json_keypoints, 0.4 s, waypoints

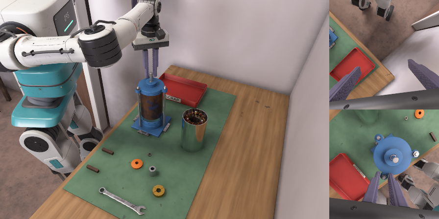R 446 -46 225, 0 0 -100, -95 -31 0, 22. L 392 274 302, 0 0 -100, -50 87 0, 128. Base. Camera 484 -860 737, 2 76 -65, 100 -1 2
{"right": {"points": [446.3, -46.0, 345.3, 466.3, -39.4, 225.3, 426.4, -52.4, 225.2]}, "left": {"points": [392.6, 274.1, 421.9, 355.6, 338.2, 302.0, 429.1, 209.8, 301.9]}, "base": [0.0, 0.0, 0.000]}

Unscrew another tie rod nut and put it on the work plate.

{"right": {"points": [446.2, -45.8, 345.1, 455.7, -42.6, 225.1, 436.7, -48.8, 225.1]}, "left": {"points": [392.6, 273.9, 421.7, 355.7, 338.1, 301.8, 429.2, 209.7, 301.7]}, "base": [-0.1, 0.0, 0.000]}
